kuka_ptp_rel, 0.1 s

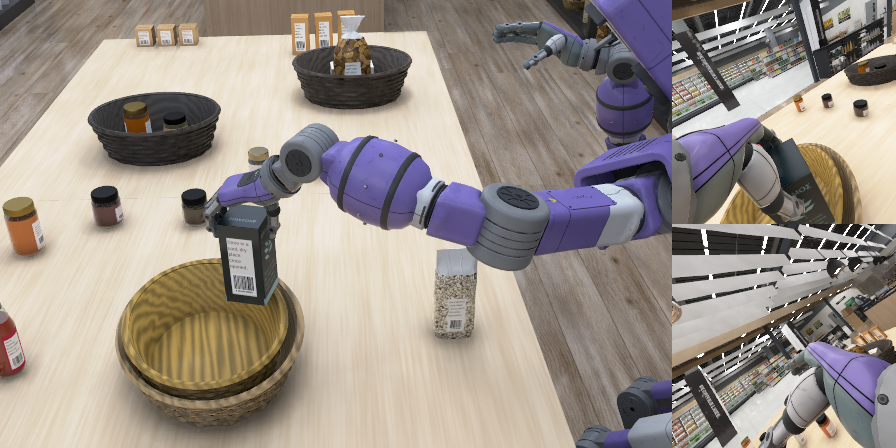R joints 76 18 -7 139 32 -75 87, 509 -61 1185, 44 89 -11, 86 -38 34, 96, tips 15 -12 123, 21 106 124, 4 106 125, -13 107 122. L joints 3 103 40 64 97 -56 15, 550 621 1044, 22 -10 -97, -86 -48 -15, 65, tips 16 -6 124, 21 -87 126, 4 -87 125, -13 -86 122. Torso joints 317. Camera -332 1287 1689, 61 -61 -51, -71 -70 -2

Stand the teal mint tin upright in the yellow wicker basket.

L: PTP_REL {A1 -4.56, A2 3.04, A3 0.50, A4 -6.56, A5 3.68, A6 1.44, A7 -1.19}
L: GRIP(50.5)
